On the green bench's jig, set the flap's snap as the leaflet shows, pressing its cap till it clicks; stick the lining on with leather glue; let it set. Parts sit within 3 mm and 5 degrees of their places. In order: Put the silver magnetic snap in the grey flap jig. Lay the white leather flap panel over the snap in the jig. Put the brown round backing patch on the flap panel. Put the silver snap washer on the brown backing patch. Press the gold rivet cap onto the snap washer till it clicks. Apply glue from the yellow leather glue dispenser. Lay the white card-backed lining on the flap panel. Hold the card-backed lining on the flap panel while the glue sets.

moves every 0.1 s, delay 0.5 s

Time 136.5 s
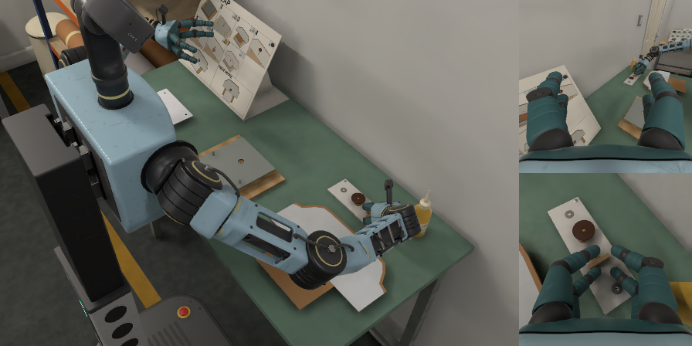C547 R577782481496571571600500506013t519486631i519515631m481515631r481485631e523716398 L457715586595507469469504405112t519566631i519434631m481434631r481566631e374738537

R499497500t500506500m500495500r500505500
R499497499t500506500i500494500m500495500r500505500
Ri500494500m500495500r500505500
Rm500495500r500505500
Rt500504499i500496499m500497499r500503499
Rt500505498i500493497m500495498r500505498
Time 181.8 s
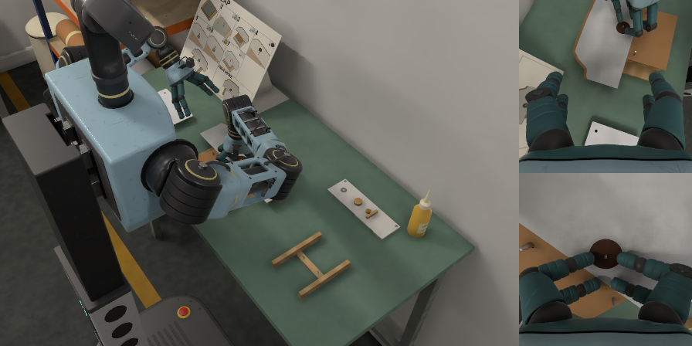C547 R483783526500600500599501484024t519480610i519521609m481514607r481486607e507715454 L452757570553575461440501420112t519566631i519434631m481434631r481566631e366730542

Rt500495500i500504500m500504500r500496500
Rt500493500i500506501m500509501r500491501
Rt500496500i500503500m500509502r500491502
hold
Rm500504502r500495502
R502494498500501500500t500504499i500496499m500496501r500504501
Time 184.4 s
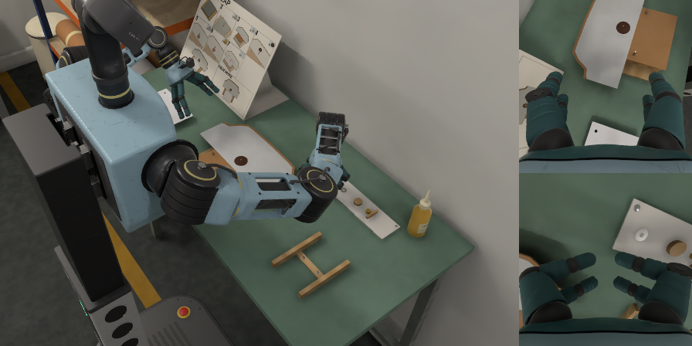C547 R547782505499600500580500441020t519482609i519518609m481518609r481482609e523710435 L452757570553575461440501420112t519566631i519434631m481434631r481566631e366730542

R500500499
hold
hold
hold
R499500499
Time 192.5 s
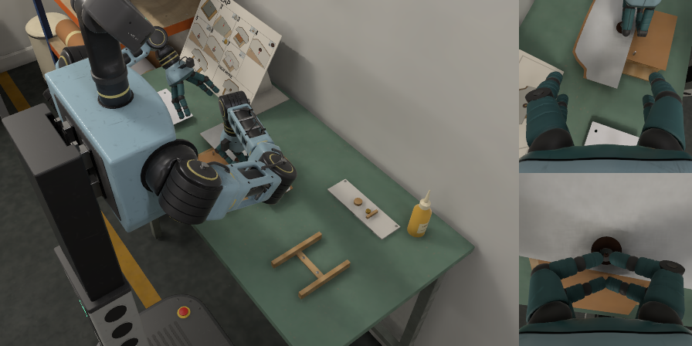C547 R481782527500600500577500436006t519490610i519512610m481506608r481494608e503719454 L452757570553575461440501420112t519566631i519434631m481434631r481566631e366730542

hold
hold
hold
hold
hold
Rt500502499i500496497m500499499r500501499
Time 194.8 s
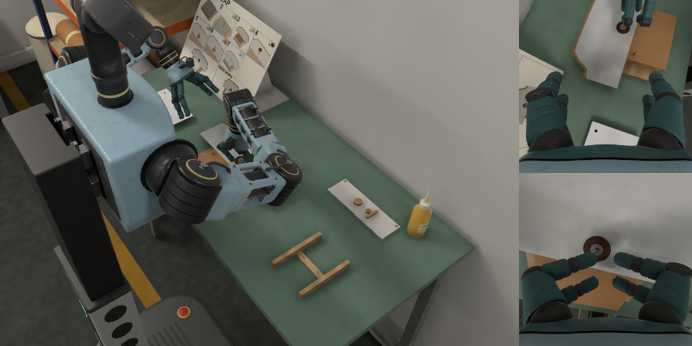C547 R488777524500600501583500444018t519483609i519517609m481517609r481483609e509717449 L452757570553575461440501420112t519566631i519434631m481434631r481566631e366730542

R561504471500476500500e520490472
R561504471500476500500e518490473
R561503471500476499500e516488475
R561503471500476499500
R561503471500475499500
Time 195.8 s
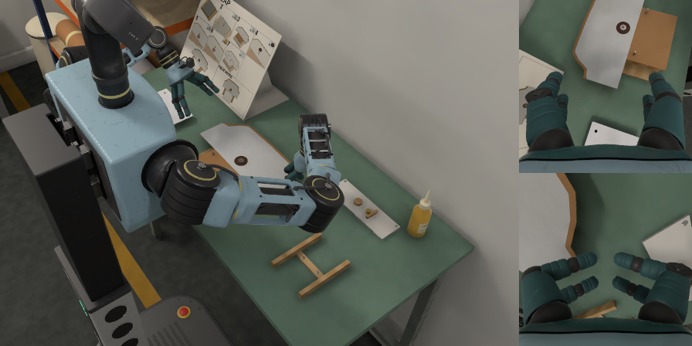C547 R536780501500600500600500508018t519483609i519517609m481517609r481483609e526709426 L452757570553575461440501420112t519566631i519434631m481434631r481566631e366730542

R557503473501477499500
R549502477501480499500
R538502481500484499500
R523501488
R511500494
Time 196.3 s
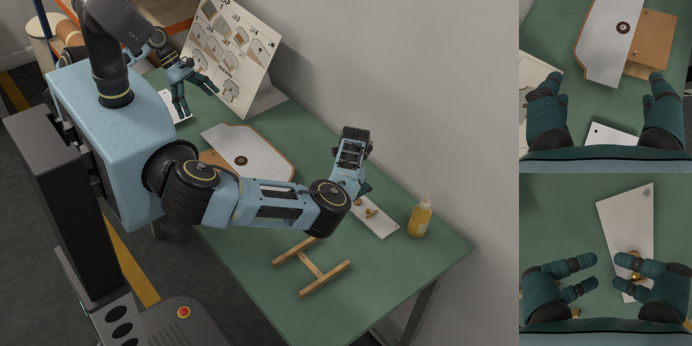C547 R560781489499600500592501540018t519483609i519517609m481517609r481483609e528707422 L452757570553575461440501420112t519566631i519434631m481434631r481566631e366730542

R503499497500498499500
hold
hold
R499500499
R499502499
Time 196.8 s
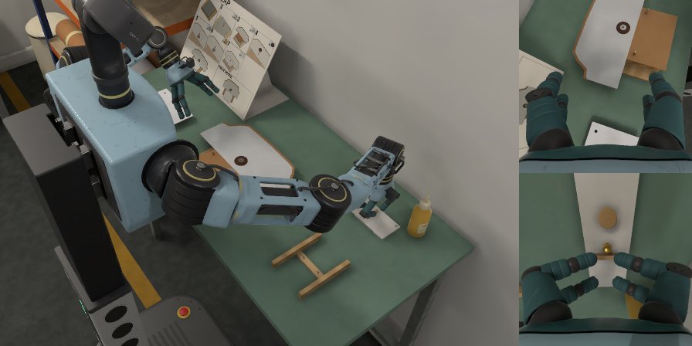C547 R575782482500600500582500558018t519483609i519517609m481517609r481483609e528706425 L452757570553575461440501420112t519566631i519434631m481434631r481566631e366730542

R500509500
R500514500
R500516499
R499515499
R499512499
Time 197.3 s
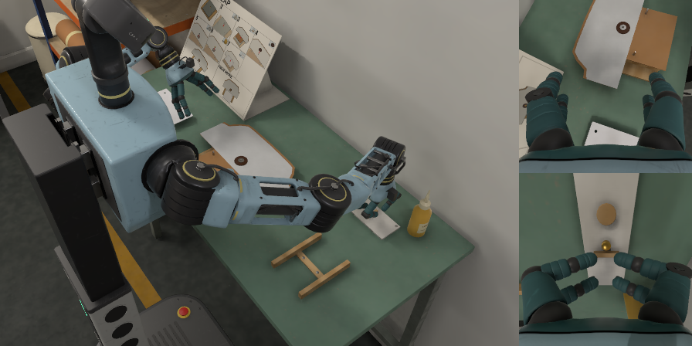C547 R575782482500600500581500558018t519483609i519517609m481517609r481483609e528706425 L452757570553575461440501420112t519566631i519434631m481434631r481566631e366730542

R499509499
hold
hold
hold
R499500498t500505500i500495500m500495500r500505500
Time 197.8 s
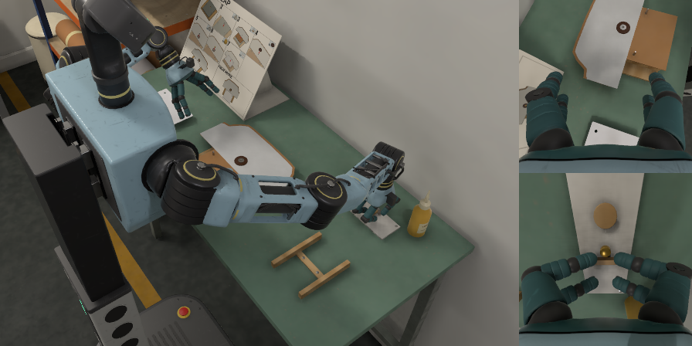C547 R575788482500600500581500558018t519483609i519517609m481517609r481483609e526708428 L452757570553575461440501420112t519566631i519434631m481434631r481566631e366730542

hold
R499501499t500505500
R499500499t500505500i500495500m500495500r500505500
Rt500505500i500495500m500495500r500505500
Rt500499500i500501500m500495500
Ri500501500m500495500r500505500
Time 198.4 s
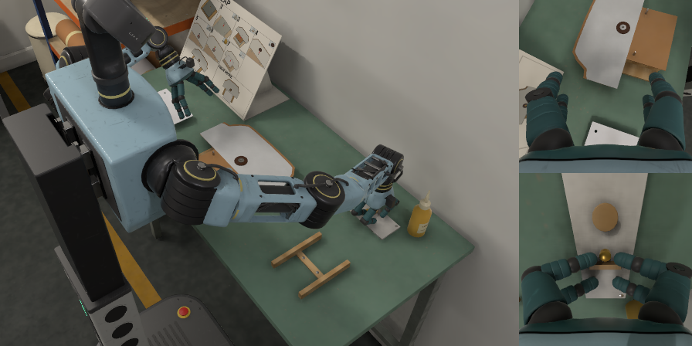C547 R575790482500600500581500558014t519485609i519516609m481515609r481484609e526709429 L452757570553575461440501420112t519566631i519434631m481434631r481566631e366730542

Rm500495500r500505500
Rt500501500i500499500m500500499r500500499
Rt500504498i500495497m500497497r500502497
hold
Rr500503498
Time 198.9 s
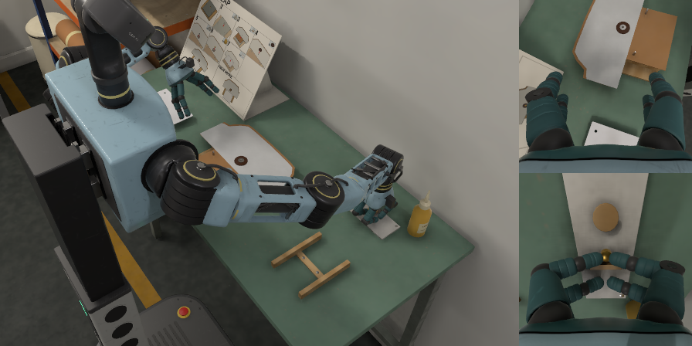C547 R575790482500600500581500558007t519489609i519512609m481508609r481491609e526709429 L452757570553575461440501420112t519566631i519434631m481434631r481566631e366730542

Ri500497499
Rt500502499i500496498m500497498
Rr500504498
hold
Rt500503498i500494497m500495497r500505497
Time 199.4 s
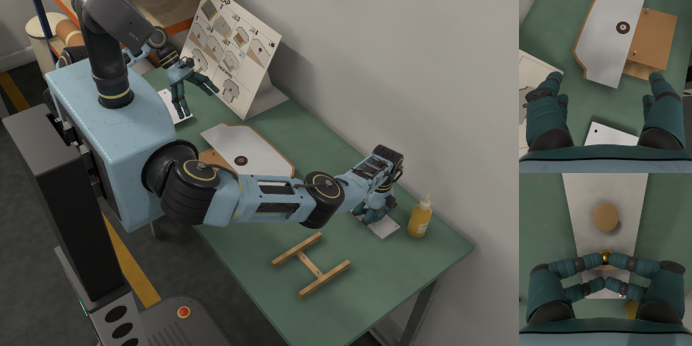C547 R575790482500600500581500558004t519490608i519511608m481506608r481494608e526709429 L452757570553575461440501420112t519566631i519434631m481434631r481566631e366730542

hold
Rt500504498i500493496m500494496r500505496
R500498499
R500490498t500505497i500492495m500493495r500507495
R498480499500501500500
R492466502500502500500e511484481
R481461506500503500500
R464469514500506500500
R448481520500508501500
R438491525500510501500
R434495527500511501500
R432496528500511501500
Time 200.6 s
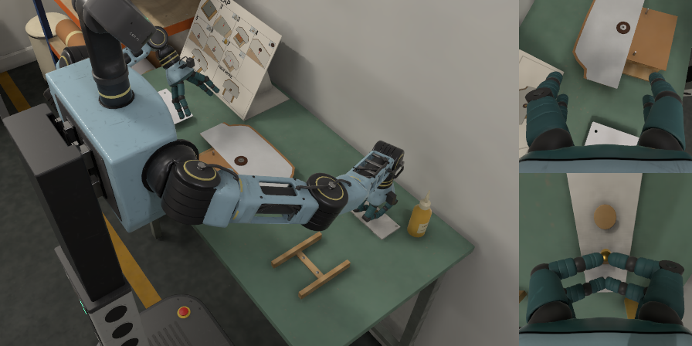C547 R574783483501600500582499557004t519490608i519511608m481505608r481494607e529705424 L452757570553575461440501420112t519566631i519434631m481434631r481566631e366730542

R432496528500511501500
R432497528500511501500t500506497i500491494e493506518
R432497528500511501500
R432497528500511501500
R432497527500511501500
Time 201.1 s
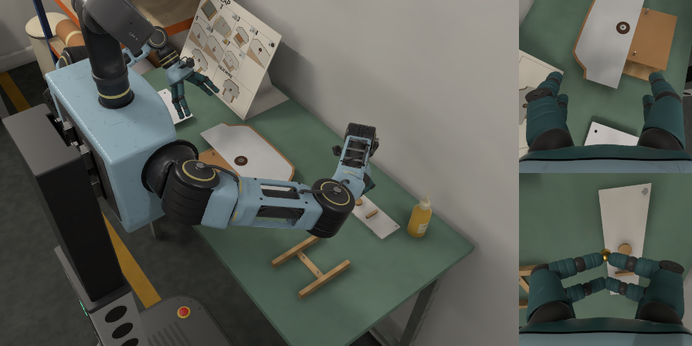C547 R554776492501600500588499547004t519490608i519511608m481505608r481494607e529706421 L452757570553575461440501420112t519566631i519434631m481434631r481566631e366730542

R433497527501511501500
R433496527501511501500
R433496527501511501500e479507535
R433496527500511500500
R434496527500511500500
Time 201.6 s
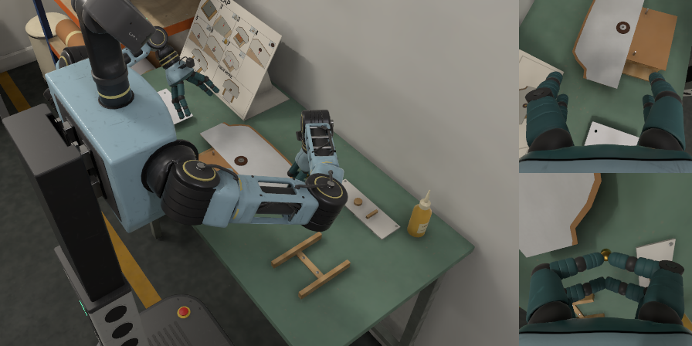C547 R527775505501600499594500533004t519491609i519511609m481505608r481494607e525709430 L452757570553575461440501420112t519566631i519434631m481434631r481566631e366730542

R438499525500510500500
R451506519501508500500
R466511513501505500500
R481510506501503501500
hold
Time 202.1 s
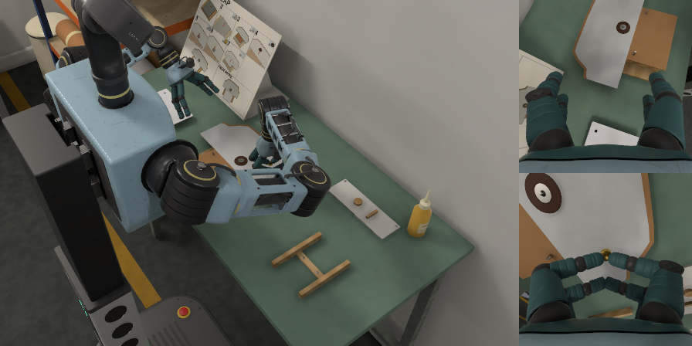C547 R501774517500600500598500518004t519491609i519511609m481505608r481494607e517712444 L452757570553575461440501420112t519566631i519434631m481434631r481566631e366730542

hold
R499500499
hold
hold
hold
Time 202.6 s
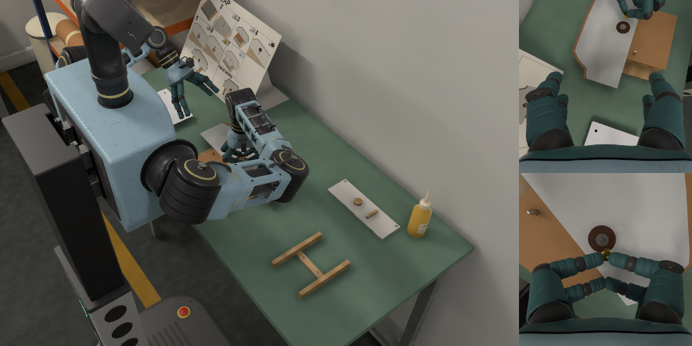C547 R485777524500600500600500509004t519491609i519511609m481505608r481494607e509715452 L452757570553575461440501420112t519566631i519434631m481434631r481566631e366730542

R499500501
R499501503
R499503504
R499505503
R499506502
R500507500
R500507499
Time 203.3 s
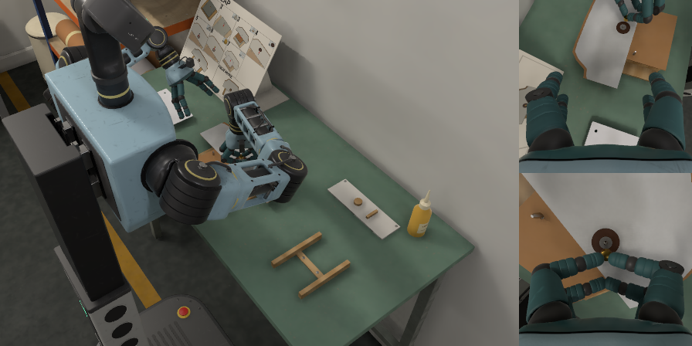C547 R485777525499600500600501509004t519491609i519511609m481505608r481494607e509715452 L452757570553575461440501420112t519566631i519434631m481434631r481566631e366730542

R500507499
R500507499
R500507499
R499505498
R500499499
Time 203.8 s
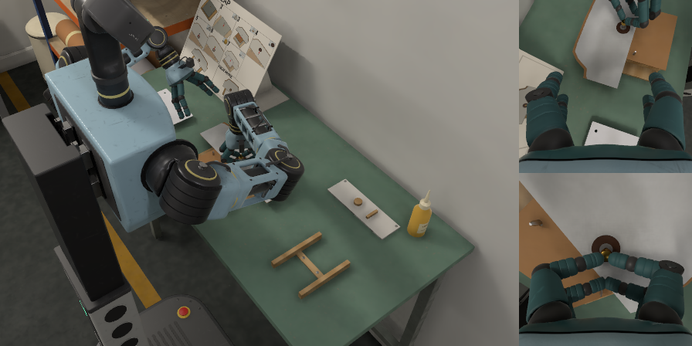C547 R484780526499600500600501509004t519491609i519511609m481505608r481494607e507715453 L452757570553575461440501420112t519566631i519434631m481434631r481566631e366730542

R500499498
hold
hold
hold
hold
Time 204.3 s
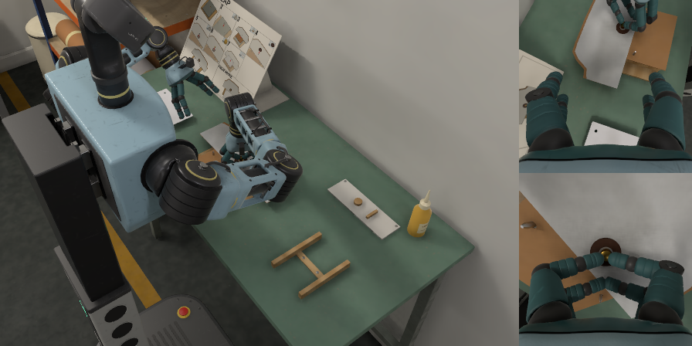C547 R484782526499600500600500509004t519491609i519511609m481505608r481494607e507716453 L452757570553575461440501420112t519566631i519434631m481434631r481566631e366730542

hold
R499501499
R499503499
R499505499
R499507499
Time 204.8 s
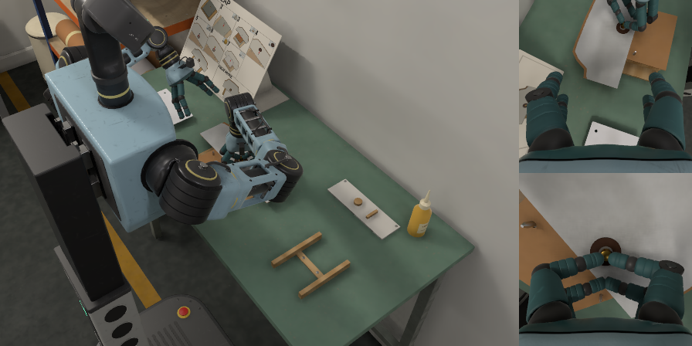C547 R484782526499600500600501509004t519491609i519511609m481505608r481494607e507716453 L452757570553575461440501420112t519566631i519434631m481434631r481566631e366730542

R500508498
R500509498
R500499499
hold
R500499499
hold
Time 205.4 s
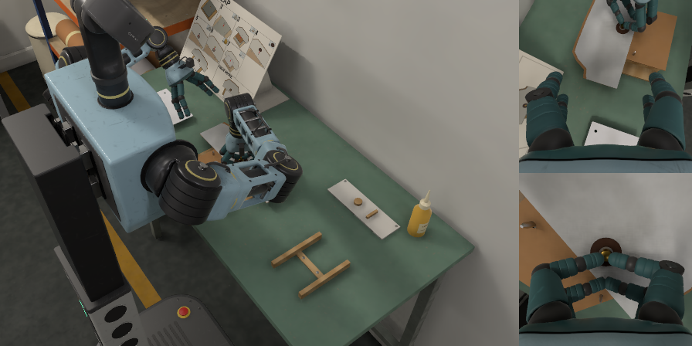C547 R484782526499600501600500509004t519491608i519511608m481505608r481494607e506716453 L452757570553575461440501420112t519566631i519434631m481434631r481566631e366730542

hold
hold
hold
Rt500503498i500495497m500496498r500504498 L494497497498497502500
Rt500500499i500500499m500501500r500501500 L488494495496493505500
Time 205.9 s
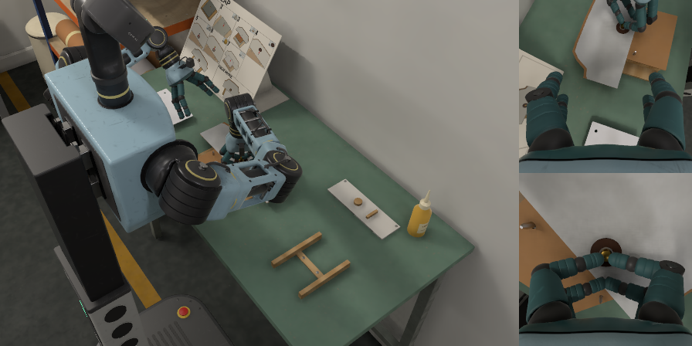C547 R484782526499600500600501509004t519491608i519511608m481505608r481494607e506716453 L452757570553575461440501420112t519566631i519434631m481434631r481566631e366730542

Rt500498500i500502500m500502500r500498500 L482491493493489508500
Rt500495500i500505500m500504499r500496499 L477489492491486511500
Rt500493501i500507501m500508500r500492500 L475488492490484512500
Rt500495501i500507501 L475487493489484513500
Ri500502501m500506501 L477487494489484513500
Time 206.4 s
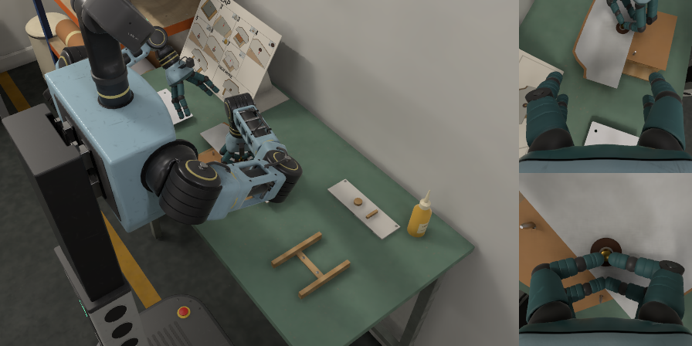C547 R484782526499600500600501509004t519491608i519511608m481505608r481494608e506716453 L452757570553575461441500419112t519566631i519434631m481434631r481566631e365730542

R500497498i500499500r500497501 L478487495489484513500
R502486497 L480487497489483513500e489488503
R506473495502501499500 L482487498489483513500e486483506
R519466486506503499500 L484487499489483513500e487482508
R534466476511505498500 L486486501489483513500e488480511
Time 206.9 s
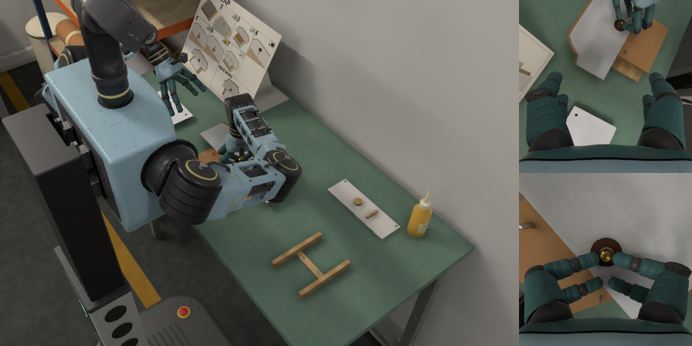C547 R484782526499600500600501509017t519484609i519518609m481513608r481487608e506716453 L442753567549578462460482410112t519566631i519434631m481434631r481566631e360728539

R547473467515506497500 L488486502489483513500e489478513
R555479462517507497500 L490486503489484513500e492480514
R558484459518507497500 L491487505489484513500e497483514
R559486458518507497500 L492487507489484513500e499485514
R560487458518508497500 L494487509490483513500e499481516
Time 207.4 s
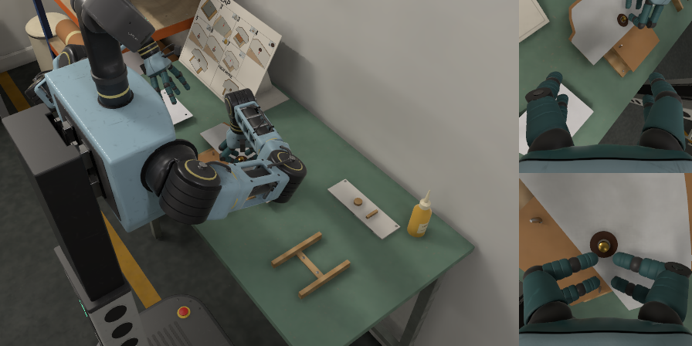C547 R487774524500600504600499507015t519484609i519516609m481515609r481485609e513714447 L435748567544581461487463408112t519566631i519434631m481434631r481566631e355723540

R561488458518508497500 L496487510490483513500e497476518
R561490458518508497500 L498487511490483513500e499475520
R561492458519508496500 L500488511490484512500
R561494458519508496500 L500489510491486511500
R560495458519507496500 L500491508493489508500
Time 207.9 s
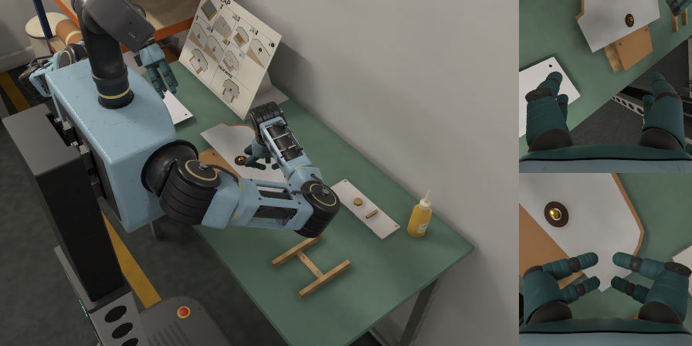C547 R509767510506596527600494497015t519484609i519516609m481515609r481485609e526712417 L431743570538583458516450415112t519566631i519434631m481434631r481566631e353716546

R561497458519507496500 L500494505496492506500
R560499458520508496500 L500497502498496503500
R560501458520508496500
R560503458519508496500
R558505460519507496500
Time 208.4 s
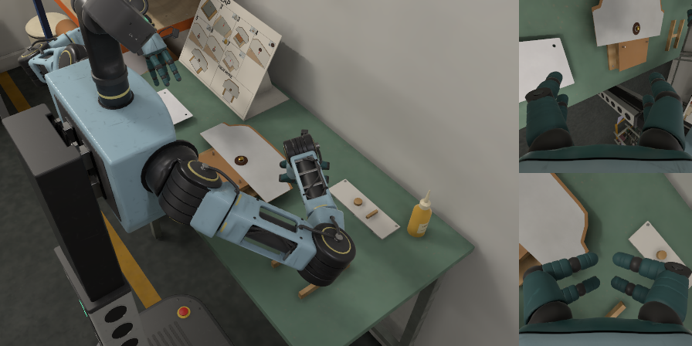C547 R533763494515586549598492484015t519484609i519516609m481515609r481485609e525707388 L430738574533583455542444429112t519566631i519434631m481434631r481566631e354708552

R555506462518507497500
R549505466516507497500
R545504471514507497500
R539504475511506496500
R537505476511506497500
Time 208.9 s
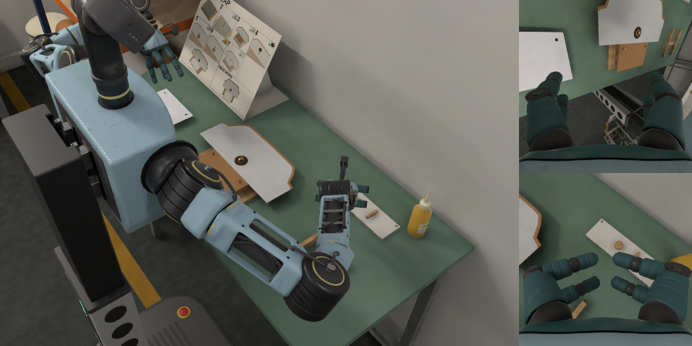C547 R556763477524569568596493473015t519484609i519516609m481515609r481485609e519699371 L430737575532583454548444433112t519566631i519434631m481434631r481566631e354706554

R540506473513506497500
R547506468515507496500
R547507466516507496500
R541506469514507497500e481544517
R526505478510505498500
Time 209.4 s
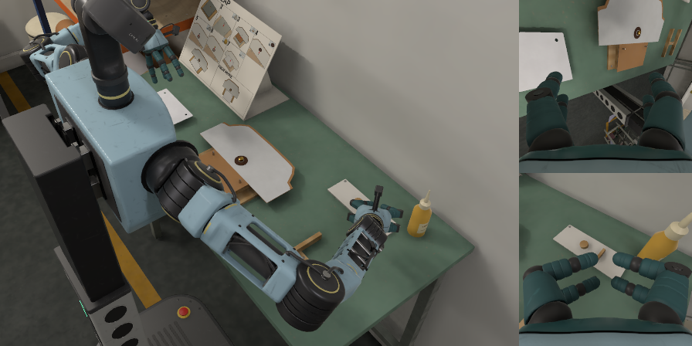C547 R574765466532554578593496464015t519484609i519516609m481515609r481485609e515702368 L431737575532583454548444432112t519566631i519434631m481434631r481566631e354707554

hold
R504501496
hold
hold
hold
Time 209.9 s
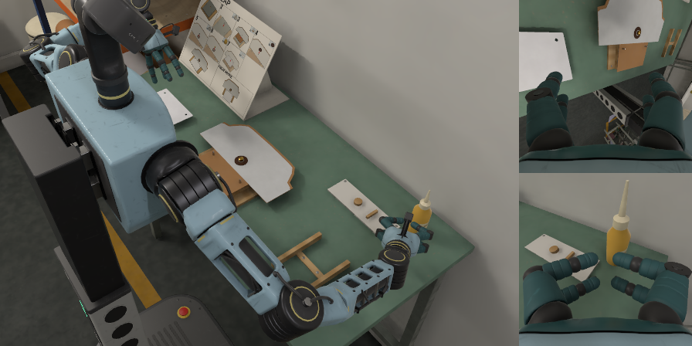C547 R592767454540538583590500456015t519484609i519516609m481515609r481485609e508719372 L431737575532583454548444432112t519566631i519434631m481434631r481566631e354706554

hold
hold
R499499500
hold
R499499500
hold
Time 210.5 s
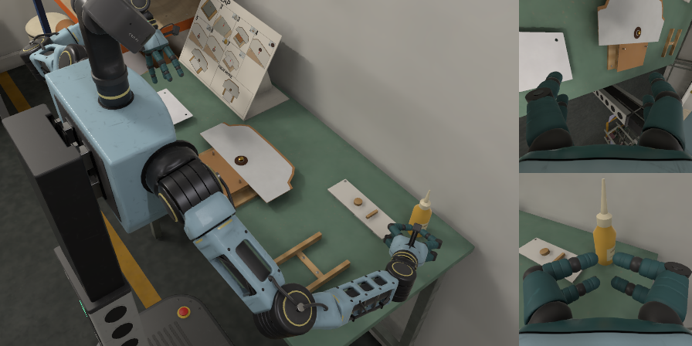C547 R594768452542535584589500455015t519484609i519516609m481515609r481485609e507721373 L431737575532583454548444432112t519566631i519434631m481434631r481566631e354706554

hold
Rt500499502i500501502m500502502r500498502
Rt500490512i500510512m500511512r500489512
Rt500473521i500528522m500529522r500471522
Rt500457520i500540521m500541521r500459521
Rt500462511i500537513m500537513r500463513
Ri500529503m500529503r500472503
Rt500489499r500485499
hold
Rt500498499
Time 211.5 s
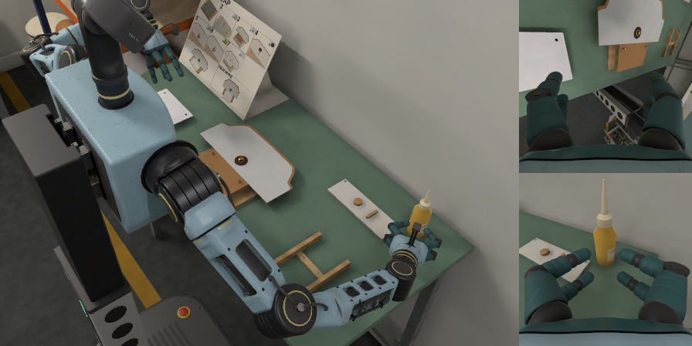C547 R594768453542535584589500455061t519460630i519537628m481537628r481462629e507721373 L431737575532583454548444432112t519566631i519434631m481434631r481566631e354706553

R502501504t500510500i500490500m500489500r500510500
R506506512t500512500i500488500m500488500r500511500
R510510521500500499500t500511499r500511499
R511513526t500510499i500491499m500490499r500509499
R512513527t500509499i500490499m500490499r500510499
